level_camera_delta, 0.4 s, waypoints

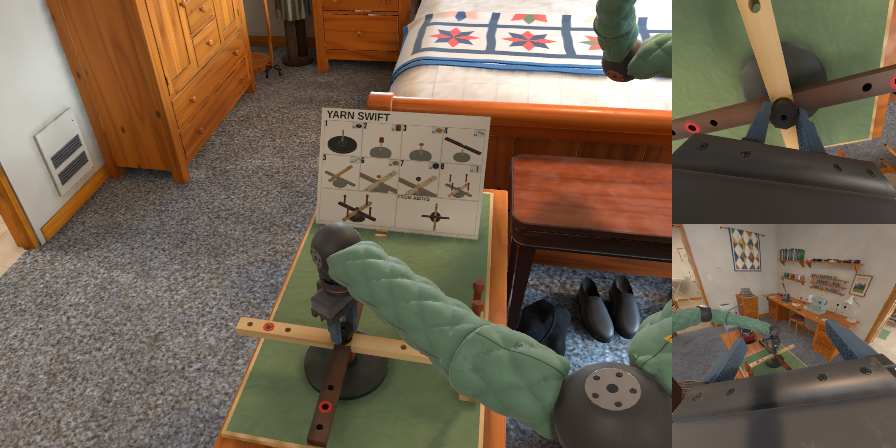R 393 297 1142, -78 7 -62, -61 -28 74, 110. L -36 845 733, 0 100 0, -65 0 -76, 34. Camera 964, -4 62 78, 100 6 0

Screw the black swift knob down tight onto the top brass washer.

R500500500500500500500 L500502499499500499515
